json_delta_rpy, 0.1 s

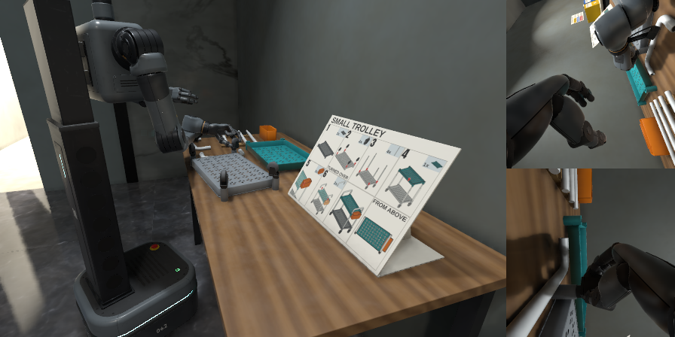R 488 -135 70, 16 -80 -58, 96 -1 28, 23, tips 11 29 122, 25 61 125, 6 75 124, -14 43 57. L 468 164 245, 90 -31 -31, 22 93 -29, 61, tips 17 -8 123, 27 -85 125, 6 -86 125, -13 -40 66. Base. Camera -320 -1105 413, 65 68 -35, 72 -69 0

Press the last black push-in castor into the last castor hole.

{"right": {"position": {"x": -0.3, "y": -0.6, "z": -3.3}, "grip": 0.07, "thumb": {"thumb_x": 1.2, "thumb_y": 3.2, "thumb_z": -2.1}, "index": {"index_x": 0.0, "index_y": -2.4, "index_z": -1.6}, "middle": {"middle_x": 0.0, "middle_y": -1.9, "middle_z": 0.0}}}
